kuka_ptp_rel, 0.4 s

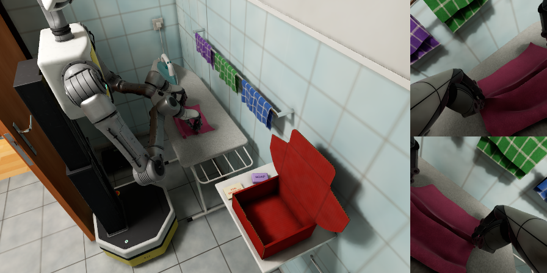R joints 15 26 -59 119 -11 -87 67, 482 -89 65, 5 -1 -100, 100 -1 5, 0, tips 18 46 133, 25 56 135, 7 55 134, -11 56 131. L joints 7 27 -48 122 -11 -82 56, 484 137 64, 5 0 -100, -100 0 -5, 0, tips 18 -49 132, 25 -62 135, 6 -61 134, -11 -59 131. Torso joints 897. Base. Camera 183 -1079 999, 24 67 -70, 92 -39 -6

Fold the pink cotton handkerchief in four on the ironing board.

R: PTP_REL {A1 -0.76, A2 -0.88, A3 -1.09, A4 -0.43, A5 -2.30, A6 0.52, A7 0.80}
R: GRIP(10.0)
R: SET_thumb({thumb_x -1.2, thumb_y -10.8, thumb_z 2.3})
R: SET_index({index_x 1.0, index_y 9.4, index_z 1.2})
R: SET_middle({middle_x 0.1, middle_y 7.4, middle_z 1.6})
R: SET_ring({ring_x 0.0, ring_y 6.0, ring_z -0.1})
L: SET_thumb({thumb_x 0.0, thumb_y -1.0, thumb_z -0.6})
L: SET_index({index_x -0.2, index_y 1.1, index_z 0.2})
L: SET_middle({middle_x 0.0, middle_y 1.2, middle_z 0.2})
L: SET_ring({ring_x 0.0, ring_y 0.9, ring_z 0.0})
